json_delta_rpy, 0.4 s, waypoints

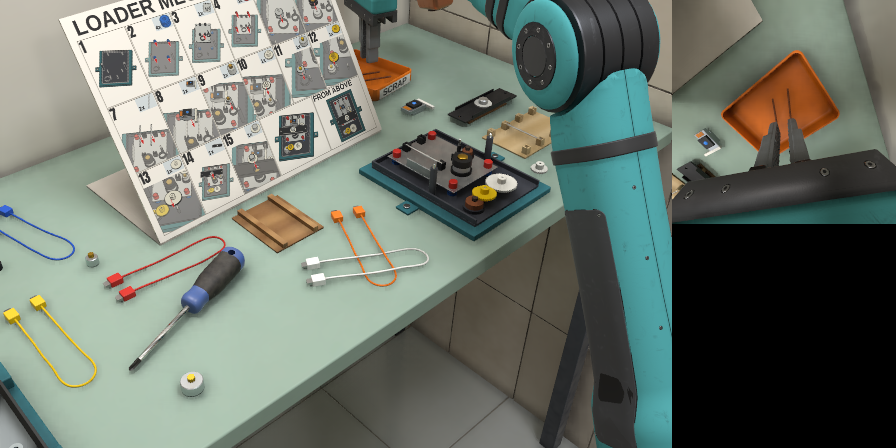R 816 444 901, 0 -1 -100, 83 56 0, 13. Base. Camera -414 302 1460, 79 13 -61, 16 -99 0

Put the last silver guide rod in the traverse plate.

{"arm": {"position": {"x": -34.7, "y": -73.5, "z": 18.5}, "rotation": {"roll": 0.1, "pitch": 0.1, "yaw": 27.5}}}
